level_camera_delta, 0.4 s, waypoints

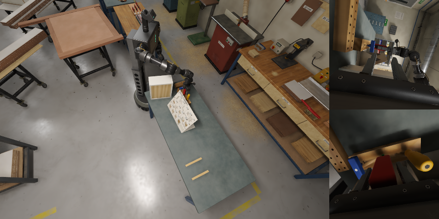R 314 1408 1033, -1 100 0, 36 0 -93, 63. L 182 1390 1342, 60 -1 -80, 0 -100 1, 40. Base. Camera 1575, 3 88 48, 100 -4 0

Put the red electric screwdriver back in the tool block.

R500469500500500500501 L500500500 B500500500
